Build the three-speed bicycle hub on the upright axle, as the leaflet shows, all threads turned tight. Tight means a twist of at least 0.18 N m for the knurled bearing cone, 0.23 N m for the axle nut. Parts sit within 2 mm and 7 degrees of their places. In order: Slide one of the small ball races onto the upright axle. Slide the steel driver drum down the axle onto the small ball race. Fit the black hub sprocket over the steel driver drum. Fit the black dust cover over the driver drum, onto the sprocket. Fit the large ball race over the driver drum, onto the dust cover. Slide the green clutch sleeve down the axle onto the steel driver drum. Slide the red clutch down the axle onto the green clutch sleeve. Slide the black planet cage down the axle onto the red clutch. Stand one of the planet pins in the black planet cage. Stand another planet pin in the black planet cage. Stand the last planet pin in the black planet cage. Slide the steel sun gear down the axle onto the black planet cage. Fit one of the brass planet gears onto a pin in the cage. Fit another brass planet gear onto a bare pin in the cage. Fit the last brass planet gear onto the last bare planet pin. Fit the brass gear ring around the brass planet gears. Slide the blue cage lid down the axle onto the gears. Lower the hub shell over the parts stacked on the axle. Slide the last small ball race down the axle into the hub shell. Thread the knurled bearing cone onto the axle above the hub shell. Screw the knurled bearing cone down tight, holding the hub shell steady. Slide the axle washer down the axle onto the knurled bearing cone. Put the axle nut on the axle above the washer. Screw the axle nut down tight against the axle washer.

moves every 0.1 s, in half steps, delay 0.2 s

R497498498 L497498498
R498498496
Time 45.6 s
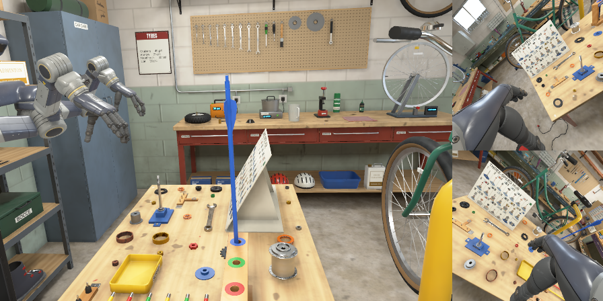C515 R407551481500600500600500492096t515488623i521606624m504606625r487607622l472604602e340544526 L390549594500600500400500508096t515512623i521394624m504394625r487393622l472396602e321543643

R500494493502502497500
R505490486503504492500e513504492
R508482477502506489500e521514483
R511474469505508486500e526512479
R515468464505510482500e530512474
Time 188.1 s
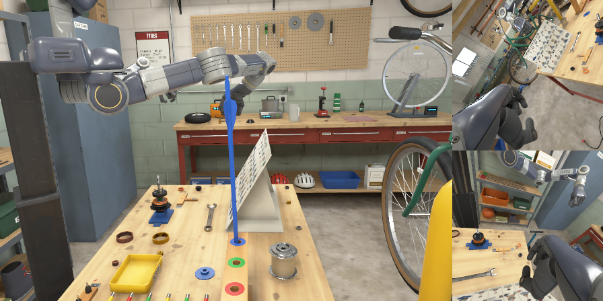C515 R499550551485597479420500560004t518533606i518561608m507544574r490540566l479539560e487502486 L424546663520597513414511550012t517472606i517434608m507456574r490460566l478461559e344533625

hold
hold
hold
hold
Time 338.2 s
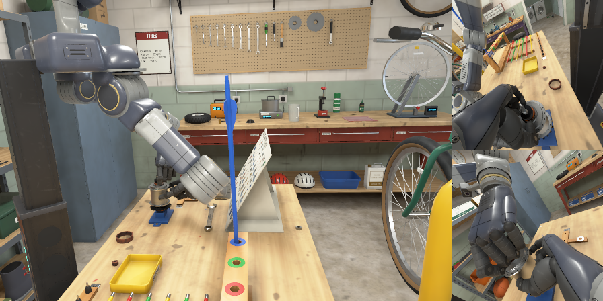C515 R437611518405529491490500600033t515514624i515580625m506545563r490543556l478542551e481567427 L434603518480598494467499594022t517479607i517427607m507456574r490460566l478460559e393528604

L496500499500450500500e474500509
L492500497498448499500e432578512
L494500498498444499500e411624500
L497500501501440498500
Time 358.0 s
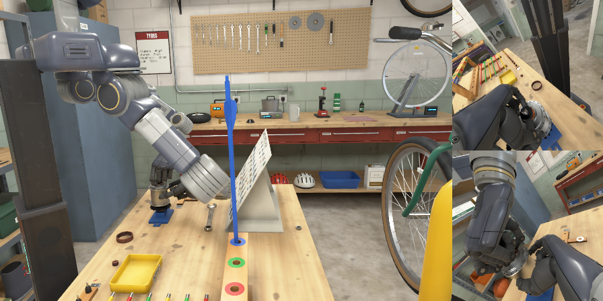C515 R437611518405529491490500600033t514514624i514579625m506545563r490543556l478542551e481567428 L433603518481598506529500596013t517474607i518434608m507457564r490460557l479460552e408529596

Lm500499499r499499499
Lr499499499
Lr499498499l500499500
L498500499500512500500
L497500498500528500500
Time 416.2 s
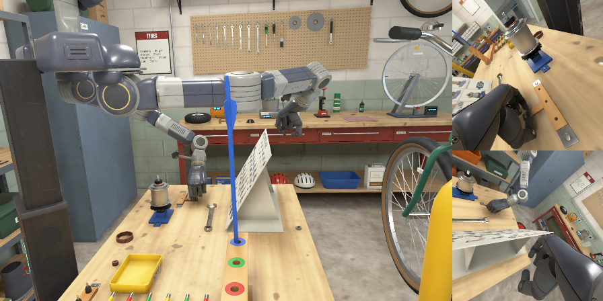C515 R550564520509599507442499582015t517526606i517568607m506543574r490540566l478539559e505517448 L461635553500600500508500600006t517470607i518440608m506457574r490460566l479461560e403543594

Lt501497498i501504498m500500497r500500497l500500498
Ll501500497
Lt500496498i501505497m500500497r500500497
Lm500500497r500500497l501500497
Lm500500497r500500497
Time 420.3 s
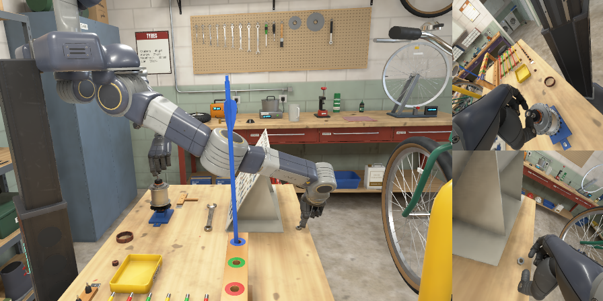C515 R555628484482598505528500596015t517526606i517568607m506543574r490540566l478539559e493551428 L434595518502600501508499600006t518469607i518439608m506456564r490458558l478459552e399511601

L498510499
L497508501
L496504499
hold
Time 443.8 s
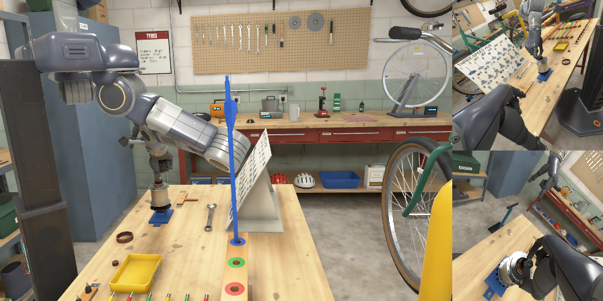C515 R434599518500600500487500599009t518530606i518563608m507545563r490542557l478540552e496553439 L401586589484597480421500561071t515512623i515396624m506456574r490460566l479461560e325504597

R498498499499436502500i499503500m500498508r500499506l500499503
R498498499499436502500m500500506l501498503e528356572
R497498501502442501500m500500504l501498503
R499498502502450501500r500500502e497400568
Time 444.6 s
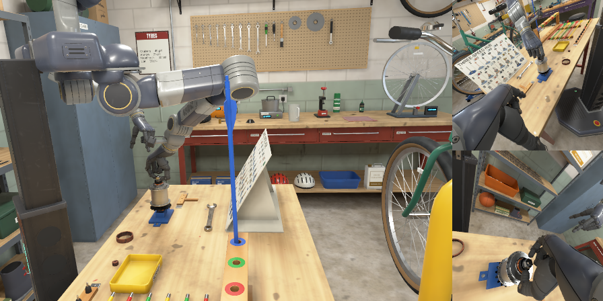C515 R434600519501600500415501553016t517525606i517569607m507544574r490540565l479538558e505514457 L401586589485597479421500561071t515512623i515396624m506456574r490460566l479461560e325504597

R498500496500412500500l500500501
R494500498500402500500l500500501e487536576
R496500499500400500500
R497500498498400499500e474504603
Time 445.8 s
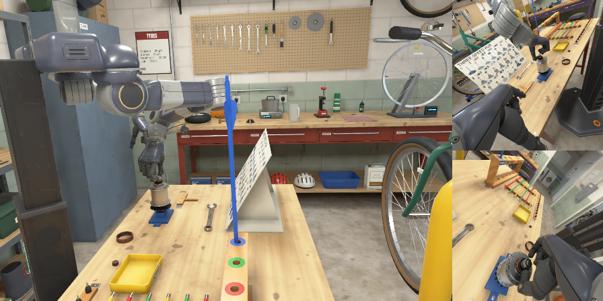C515 R433599518500600500489500401014t517526606i517567608m507544574r490540566l479539559e489524500 L401586589484597480421500561071t515512623i515396624m506456574r490460566l479461560e325504597

Rt500502500i500495500
R501500496500502500500i500495500
R499500497500508500500t500502500i499500500
R498500499500530500500t500501500i500499500
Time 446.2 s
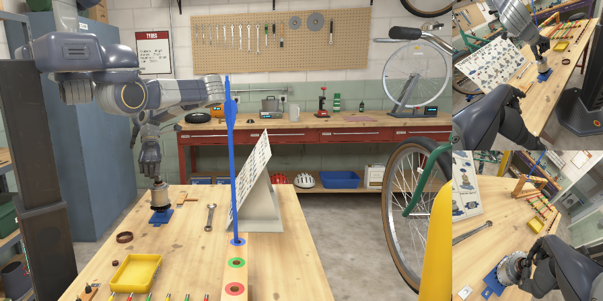C515 R433599518500600500514500401007t517531606i518561608m507544574r490540566l479539559e484522505 L401586589484597480421500561071t515512623i515396624m506456574r490460566l479461560e325504597

R498500499500556500500t501502499i501496498m500500499r500500499e528506469
R501500498500578500500t501505497i502492496m500500497r500500497l501501498
R501500498500592500500t501508496i502490495e550512433
R501500498500598500500m500500497r500500497l501501497
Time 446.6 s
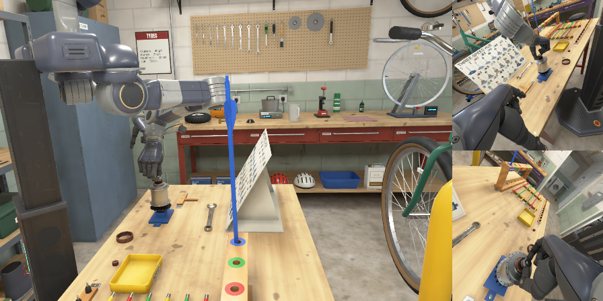C515 R432599518500600500484500401005t518532606i518560608m507544574r490540566l479539559e487523502 L401586589485597479421500561071t515512623i515396624m506456574r490460566l479461560e325504597

R503498499500600500500t501509496i501490496m500500497r500500497e548508414
R502498497500600500500m500500497l500500498
R502500497501598498500m500500497r500500497l500500498e538504400
R501500496502598501500i502490495m500500497r500500497l500500498e530494402
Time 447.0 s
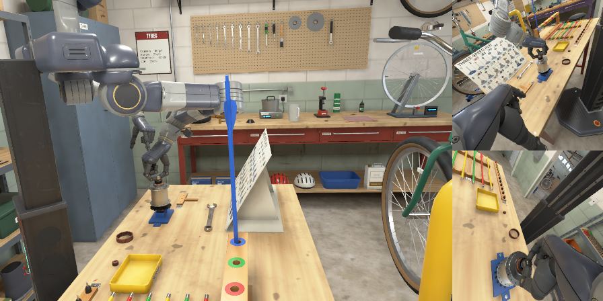C515 R433600519500600499421500439004t517533606i518559608m507544569r490540562l479540556e497526486 L401586589485597479421500561071t515512623i515396624m506456574r490460566l479461560e325504597

R502500494502598501500
R502500494500596500500m500500497r500501497l500501498e517472417
R502500494501592498500
R500500493501578498500
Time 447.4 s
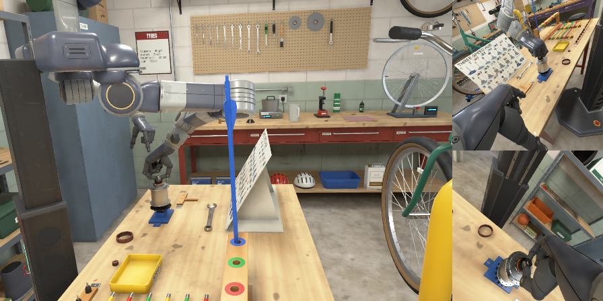C515 R434600519500600499402500518003t517533606i518559608m507544566r491540559l479540553e505523461 L401586589485597479421500561071t515512623i515396624m506456574r490460566l479461560e324504597

R500500493502562501500m500501498r499501499l500501498
R498500492502552501500e500476486
R495500489500550500500e502540458 Le503498502
R495500489500556500500r500501499e494610423
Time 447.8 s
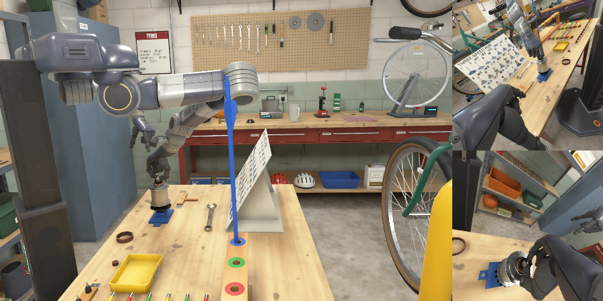C515 R434600519500600499420501561004t517533606i518559608m507544563r490541557l479541552e505514457 L401586589485597479421500561071t515512623i515396624m506456574r490460566l479461560e324504596

R497500491501564498500e478644415
R497500493501570498500e460642437
R497500493501572498500
R496498495501566498500
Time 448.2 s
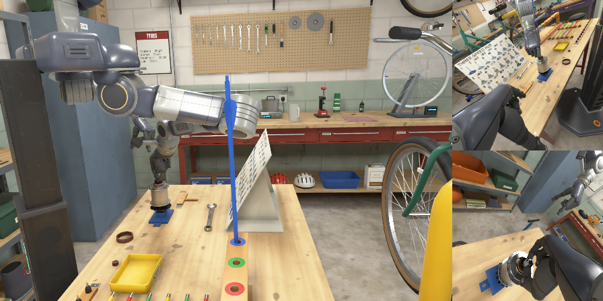C515 R434600518499600499455500589004t516534606i518560608m507545563r490542556l478542551e503533443 L401586589484597479421500561071t515512623i515396624m506456574r490460566l479461560e325503597

R496498495501540498500
hold
hold
hold
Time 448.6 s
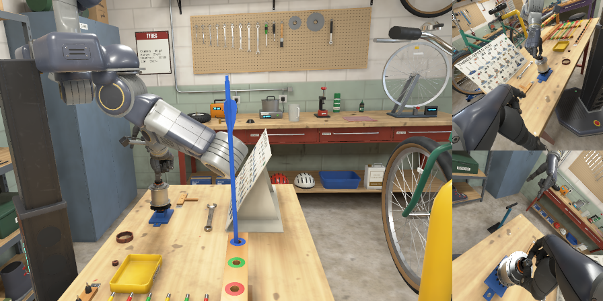C515 R434600518499600500492500600004t517534606i518560608m507545563r490542556l478542551e494555437 L401586589484597480421500561071t515512623i515396624m506456574r490460566l479461560e325503597

hold
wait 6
Rt502506498i501492496r500501500
R495498497498496499500t501502499i501497499r500501500
Rt500499500i500501500r500499500
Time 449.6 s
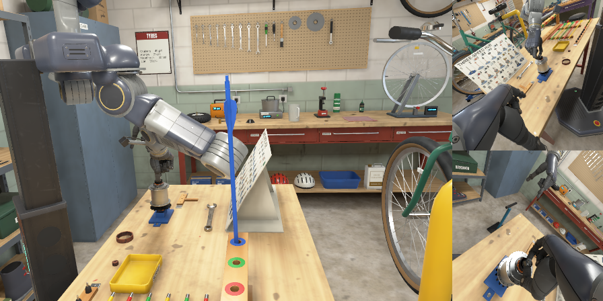C515 R434600518500600500492500600004t517534606i518560608m507545563r490542556l478542551e493555437 L401586589484597480421500561071t515512623i515396624m506456574r490460566l479461560e325503597

R496500495501490498500t500498500i500502500r500499500
R495500497501466498500t500496499i500503499
R497502498500442500500t500495501i500503499
R498500499500434500500t500494501i499507499m500499505r500500503l500499504
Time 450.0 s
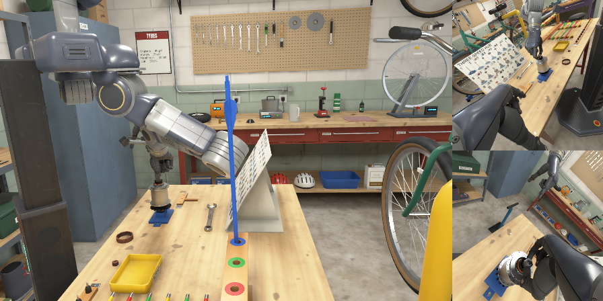C515 R434600518500600500488500599006t517532606i518562609m507545563r490542556l478542551e494554437 L401586589484597480421500561071t515512623i515396624m506456574r490460566l479461560e325503597

R501498498500434500500m500498507r500499503l500499503
R498498499500434500500t500498500i499504500m500499509r500499507l501498506
R497498501502440501500l500500503
R501498503502446501500i500499500m499501504l500500503e502436550 Le502500501
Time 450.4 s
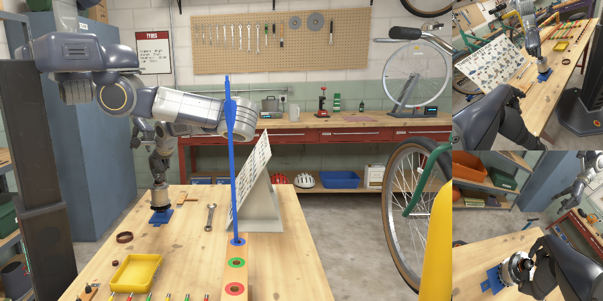C515 R434600518501600499445501583015t517526607i517568607m507543567r490542558l478541553e504531445 L401586589484597480421500561071t515512623i515396624m506456574r490460566l479461560e325503597

R502500501502448501500r500500502l500500502e499514512
R497500498500444500500m500500502r500500502e499566497
R496498495500426500500m500500501
R498498496499406502500r500500502l500500501
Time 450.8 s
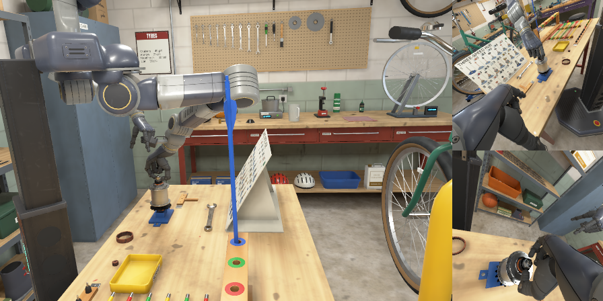C515 R434600519501600500412501548016t517525607i517569607m506544573r490541564l478540558e505522455 L401586589485597479421500561071t515512623i515396624m506456574r490460566l479461560e325503597

R496498499499398502500e485528586
R494500498500398500500
R495500497500398500500l501499501e472502602
R498500496500398500500e464490606
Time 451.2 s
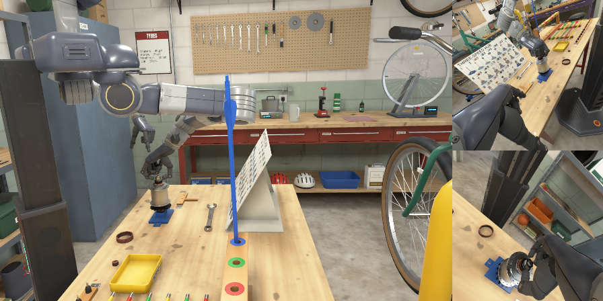C515 R433599518500600500400500490015t517525607i517568607m506544574r490541566l478540559e504529466 L401586589484597480421500561071t515512623i515396624m506456574r490460566l479461560e325503597

R498500496501398498500
R498500496501400498500e453486591
R499500494500400500500e445472588
R501500496500402500500t501504500i500496501e446472577
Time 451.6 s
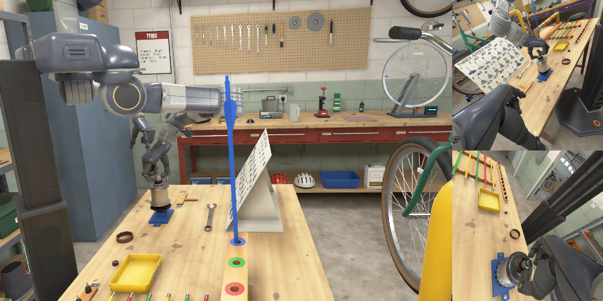C515 R433600518500600500437500423015t517526607i517568607m506544574r490541566l479539560e496528488 L401586589484597480421500561071t515512623i515396624m506456574r490460566l479461560e325504596

R501500496501412498500t501505500
R499500494501428498500i501495500e461488544
R501498496500460500500i501494500
R501500496500490500500i501494500
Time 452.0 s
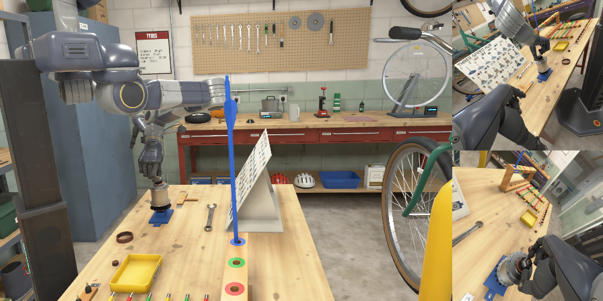C515 R432600518500600500505500400011t517528607i517566608m506544574r490541566l479539560e485524504 L401586589484597479421500561071t515512623i515396624m506456574r490460566l479461560e325503597

R499500497500504500500t500501500i500495500
R499500497500510500500t500502499i500499499
R500500500501534498500t500500499i500497498
R498500499500560500500t500504498i501494497m500500498r500500498l500500498e528508469
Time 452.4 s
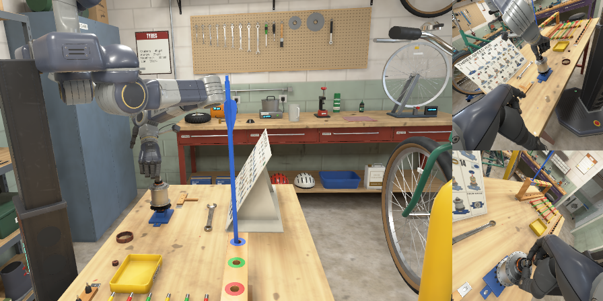C515 R432600518500600500521500402006t518531607i518561609m506544574r490541566l479539560e483523506 L401586589484597480421500561071t515512623i515396624m506456574r490460566l479461560e325503597

R498500499500582500500t501507496i502490495m500500497r500500497l500500497
R500500500500596500500t501509496i502490495m500500497e548514436
R503498499502600501500t501509496i502489495m500500497r500500497l501500497
R501498498502600501500m500500497r500500497e549510413
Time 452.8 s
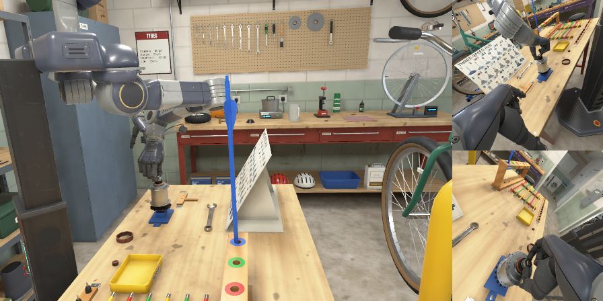C515 R432600518500600500470500404004t517532606i518559607m506544572r490541564l479539557e492525496 L401586589485597479421500561071t515512623i515396624m506456574r490460566l479461560e325503597

R501498498500600500500m500500497l501501498
R502500497500600500500m500500497r499500497l500500498e538500405
R502500497500600500500
R502500494500600500500m500500497r500500497l500500498e525490399
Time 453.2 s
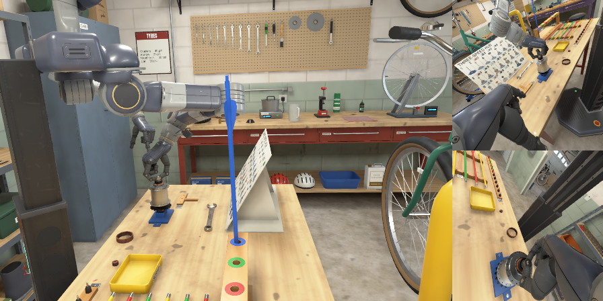C515 R433600519500600500412500452004t517533606i518559608m506544568r491540561l479539555e501527476 L401586589485597479421500561071t515512623i515396624m506456574r490460566l479461560e325503597

R502500494503596499500
R502500494503592499500m500500497r500501498l500501498e509456436
R502500494501580498500
R500500493500564500500e501452484
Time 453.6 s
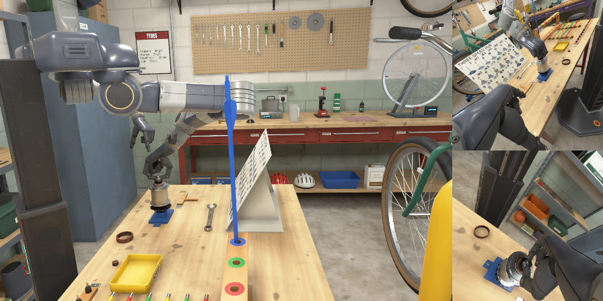C515 R434600519500600500403500526003t517533606i518559608m506544565r490540558l479540553e505521458 L401586589484597479421500561071t515512623i515396624m506456574r490460566l479461560e325503597

R498500492500554500500m500501499r500501499l500501499e503498471
R497500491500552500500e499556448
R497502491501560498500e489604430
R497502491501566498500t503508496r499501499l500501500e473628429
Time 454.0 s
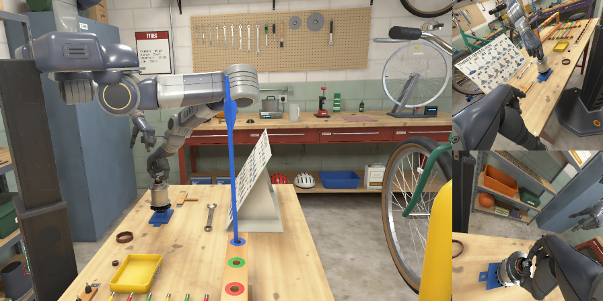C515 R434600519500600499427501568004t517533606i518559608m506544563r490541557l478541551e505521450 L401587589485597479421500561071t515512623i515396624m506456574r490460566l479461560e325504597

R497500493501570498500e457634442
R497500493499570497500
R497500493499562497500
R496500495502536497500
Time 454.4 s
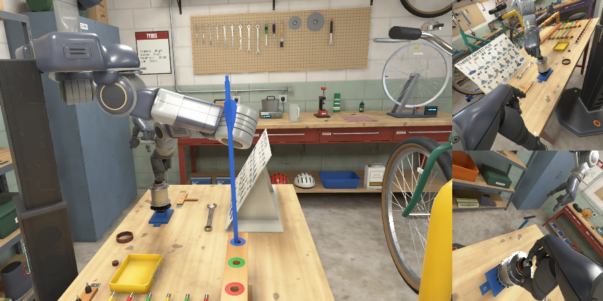C515 R434600518499600499464500593004t517533606i518559608m506545563r490542556l478542551e500542439 L401586589484597480421500561071t515512623i515396624m506456574r490460566l479461560e325503597

hold
hold
hold
hold
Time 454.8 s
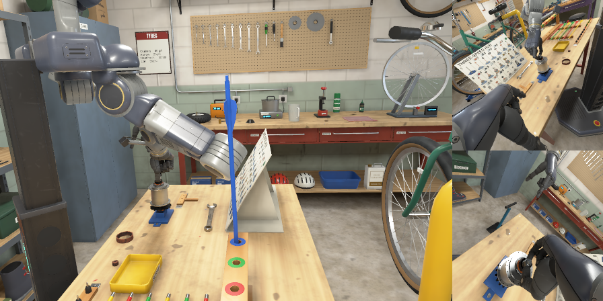C515 R434600518499600500493500600004t517533606i518559608m506545563r489542556l478542551e493556437 L401586589484597480421500561071t515512623i515396624m506456574r490460566l479461560e325503597

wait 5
R494500494498496499500t501506497i501493497
Rt500501499i500498499
R494500494500494500500t500499500i500501500
R496500495501488498500t500497501i500502500
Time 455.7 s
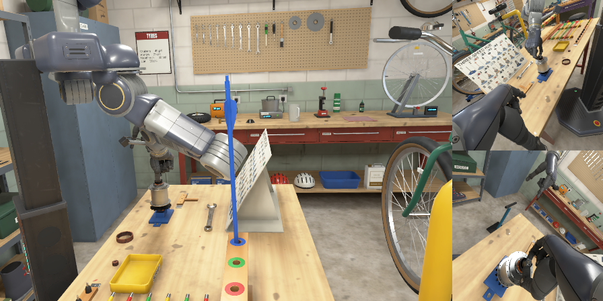C515 R434600518500600500492500600004t517533606i518559608m506545563r489542556l478542551e493556437 L401586589484597480421500561071t515512623i515396624m506456574r490460566l479461560e325503597

R495502497499466497500t501496500i500503500
R497502498498442499500t500494500i499505499m500500501r500500501l500500501
R499500497500432500500t500495500i499508499m500499505r500500503l501498503
R501500498500432500500i499508499m500498507r500499503l501497504
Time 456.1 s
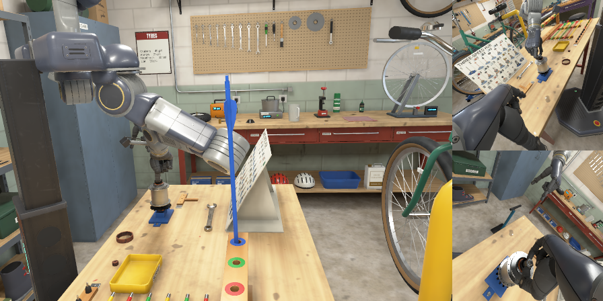C515 R434600518500600500480500598008t517530607i518562609m506545563r489542556l478542551e496551438 L401586589485597480421500561071t515512623i515396624m506456574r490460566l479461560e325503597

R498498499500434500500t500499500i500503500m500499507r500498507l500499503
R498498499502440501500m500500506l500500502
R501498503503444499500i500498500m500501504r500500504l500500502e501434552 Le502500501
R501500503503446499500r500500502e499510519
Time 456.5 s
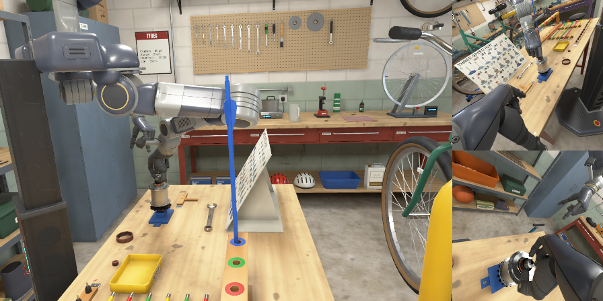C515 R433600518500600499435501576016t517525607i517570607m506543569r490541560l478539554e505523449 L401586589484597480421500561071t515512623i515396624m506456574r490460566l479461560e325503597

R497500498500440500500m500500502r500500502l500500502e499570497
R496498495499422502500m500500501l501500502
R498498496499406502500
R497500498500398500500l501500502
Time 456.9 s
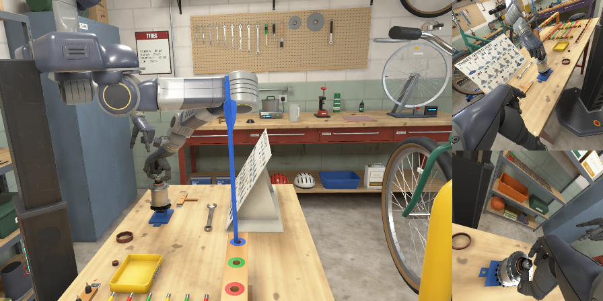C515 R433600519501600500409501541016t517525607i517569607m506544574r490540565l478540557e505522455 L401586589485597480421500561071t515512623i515396624m506456574r490460566l479461560e325503597

R494500498500398500500e478510601
R495500497500400500500
R498500496500400500500e463496601
R498500496500400500500
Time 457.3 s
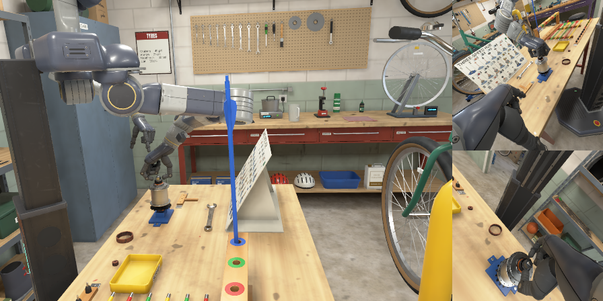C515 R433600518500600500405500469016t517526607i517569607m506544574r490540566l479540559e502530472 L401586589484597480421500561071t515512623i515396624m506456574r490460566l479461560e325503597

R499500494501398498500e449482596
R499500494501400498500e447468590
R499500497501404498500t500505500i500495500e446472577
R499500497500416500500
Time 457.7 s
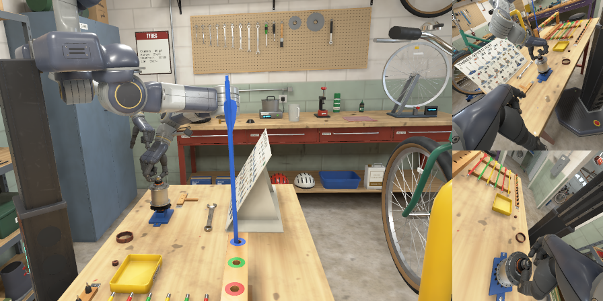C515 R432600518499600500454500411016t517525607i517569607m506544574r490540566l479540559e493528493 L401586589484597480421500561071t515512623i515396624m506456574r490460566l479461560e325503597

R501500496500436500500e468488536
R501498496501468498500i500495500
R501498496i500495500
R501500496500502500500t500501500
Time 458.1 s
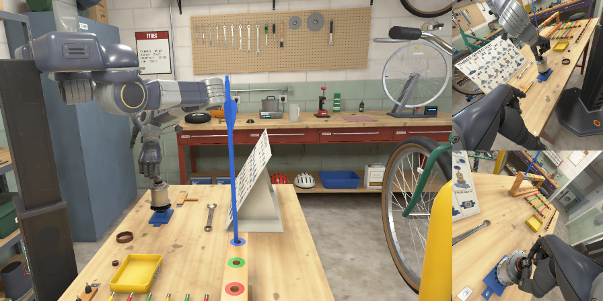C515 R432600518500600500516500401009t517530607i518564608m506543574r490540566l479540559e484523505 L401586589485597480421500561071t515512623i515396624m506456574r490460566l479461560e325503597

R499500497500514500500t500503500i500500499
R498500499500540500500t500504500i500501500
R498500499500566500500t501501499i501497499e531508465
R501500498500586500500t501504497i501492497m500500497r500500497l500500498
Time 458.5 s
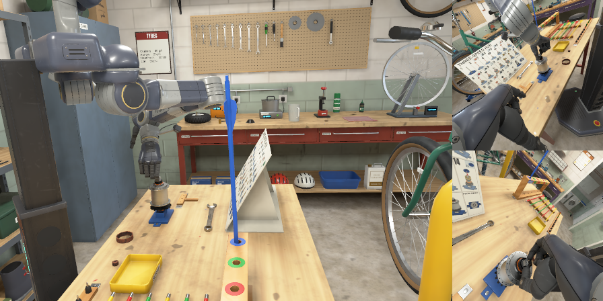C515 R433600518500600500515500401006t517531607i518561608m506544574r490540566l479540559e484523505 L401586589484597480421500561071t515512623i515396624m506456574r490460566l479461560e325503597

R504500498500596500500t501508495i502488495e550516430
R504500498502600501500m500500497l501500497e549514420
R501500498502602501500t502510495m500500497r500500497
R501498498500602500500t502510496m500500497l501501498e544506402
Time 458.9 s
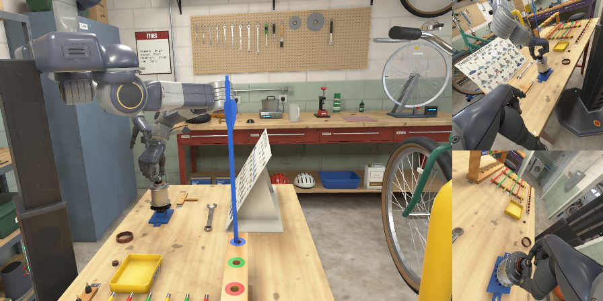C515 R432600518500600500456500410005t517532606i518560607m506544572r490540564l478540558e492526494 L401586589485597479421500561071t515512623i515396624m506456574r490460566l479461560e325503597

R502498497500602500500m500500497r500500497l500500498
R503500495502602501500m500500497r500500497l500500498e530494395
R502500494502600501500
R502500494500598500500m500500497r500501497l500501498e514472418
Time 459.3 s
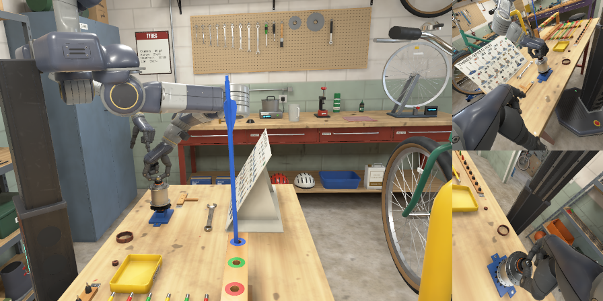C515 R433600519501600499406500467004t517533606i518559607m506544568r490540561l479540555e502528474 L401586589485597479421500561071t515512623i515396624m506456574r490460566l479461560e325503597

R502500494501592498500e509450443
R500500493501576498500e505430479
R500500493502562501500t503509495m500501498r500501498l500501498e500458486
R497500491502554501500e502526458 Le502504501
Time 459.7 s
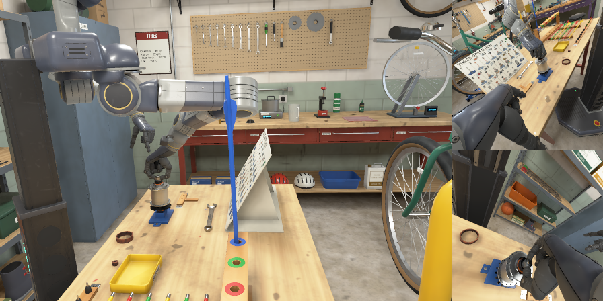C515 R434600519501600499411501546004t516533606i518559607m506544565r490541558l478541552e505517457 L401586589484597479421500561071t515512623i515396624m506456574r490460566l479461560e325503597

R495502489500556500500e493600428
R497502491500564500500r500502499e477638417
R497500493501570498500
R497500493502572497500
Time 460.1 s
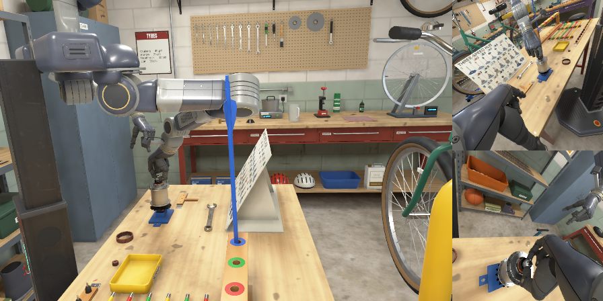C515 R434600518500600499435501576004t516533606i518559607m506545563r490542556l478542551e505525448 L401586589484597479421500561071t515512623i515396624m506456574r490460566l479461560e325503597

R497500493501572498500
R496500495501556498500
R496500495501528498500
hold
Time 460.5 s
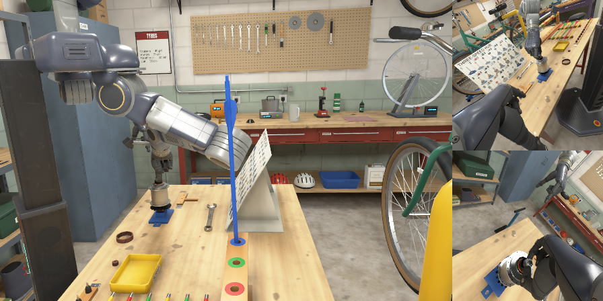C515 R434600518499600500483500599004t516533606i518560607m506545563r490543556l478542551e494553436 L401586589485597480421500561071t515512623i515396624m506456574r490460566l479461560e325503596

hold
hold
hold
hold
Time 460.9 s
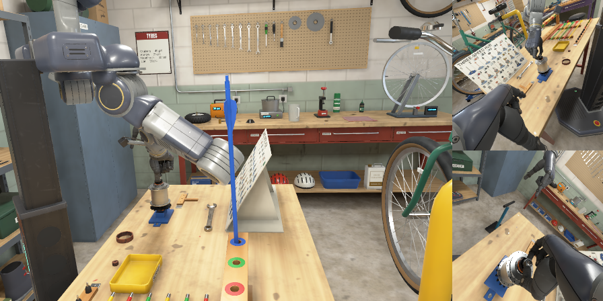C515 R434600518500600500496500600004t517533606i518560607m506545563r490543556l478542551e491559436 L401586589484597480421500561071t515512623i515396624m506456574r490460566l479461560e325503597

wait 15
Rt504509496
hold
hold
hold
hold
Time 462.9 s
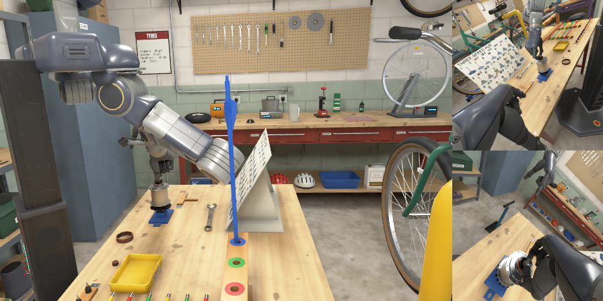C515 R434600518500600500496500600004t518533606i518560607m506545563r490543556l478542551e491559436 L401586589484597480421500561071t515512623i515396624m506456574r490460566l479461560e325503597

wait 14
Rt502509496i501491497
Rt501504498i500496499
R495500497500496500500t500499500i501500500
R495500497500494500500t500498500i500501500
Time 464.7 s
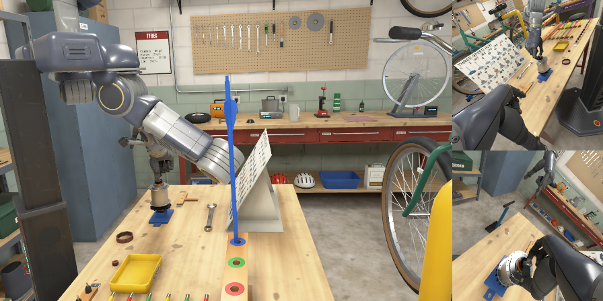C515 R434600518500600500496500600004t518533606i518560607m506545563r490543556l478542551e491559436 L401586589484597480421500561071t515512623i515396624m506456574r490460566l479461560e325503597

R495500497498490499500t500497500i500503500
R496502495499466497500t500496501i499503500
R499502497501440498500t500493501i499507499m500499503r500498502l500499502
R501500498500430500500t500495500i499507500m500500506r500499504l500499503
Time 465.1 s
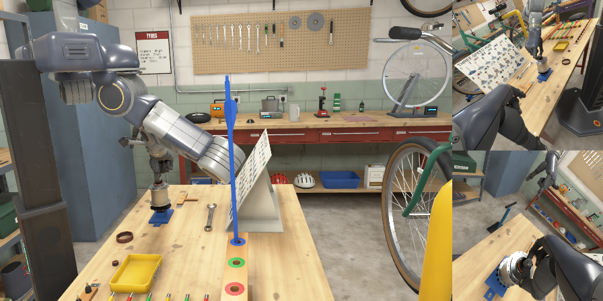C515 R434600518500600500492500600007t518531606i518562608m506545563r490543556l478542551e492558436 L401586589484597480421500561071t515512623i515396624m506456574r490460566l479461560e325503597

R501500498500428500500i499506500m500500506r500498507l501497504
R500498500502430501500m500500506l501499505
R499498502502436501500t499500500i500500501m500499505r500499503
R501498503502442501500i500499500m500499504r500500502l500500503e505442549
